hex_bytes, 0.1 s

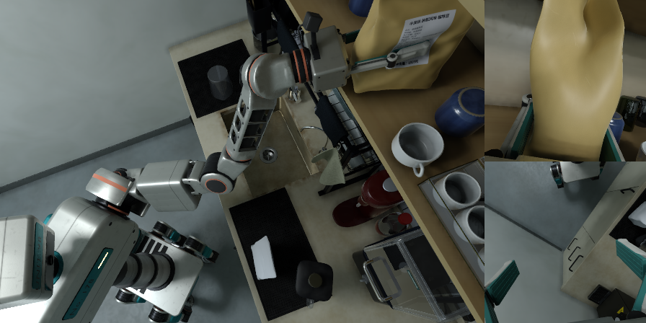R -332 702 -328, 0 100 1, 42 -1 91, 144. L 255 434 394, 98 -17 11, 12 1 -99, 49. Camera 2186, -9 93 36, 99 10 0

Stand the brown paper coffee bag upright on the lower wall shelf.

800800800800800800000800800800800800800608
